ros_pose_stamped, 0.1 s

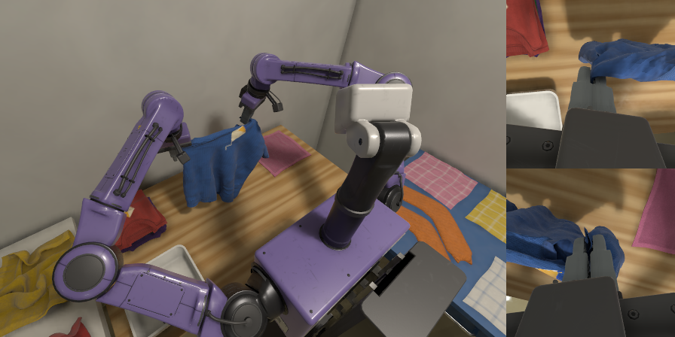R 536 -107 358, 30 14 -94, 40 -92 -1, 7. L 512 165 357, 31 -8 -95, -26 -97 0, 3. Base. Camera -42 302 865, 54 -42 -73, -60 -80 1
right_pose: {position: {x: 0.5362, y: -0.1074, z: 0.3585}, orientation: {x: -0.965, y: -0.201, z: -0.162, w: 0.038}}
right_gripper: {position: 0.0068}
left_pose: {position: {x: 0.5118, y: 0.1653, z: 0.3573}, orientation: {x: 0.978, y: -0.130, z: 0.163, w: 0.021}}
left_gripper: {position: 0.0030}
base: {forward: 0.0000, left: 0.0000, turn_left: 0.000}

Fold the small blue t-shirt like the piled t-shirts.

right_pose: {position: {x: 0.5264, y: -0.1124, z: 0.3184}, orientation: {x: -0.968, y: -0.198, z: -0.154, w: 0.032}}
right_gripper: {position: 0.0048}
left_pose: {position: {x: 0.5081, y: 0.1647, z: 0.3182}, orientation: {x: 0.980, y: -0.126, z: 0.155, w: 0.019}}
left_gripper: {position: 0.0000}
base: {forward: 0.0001, left: 0.0000, turn_left: 0.000}
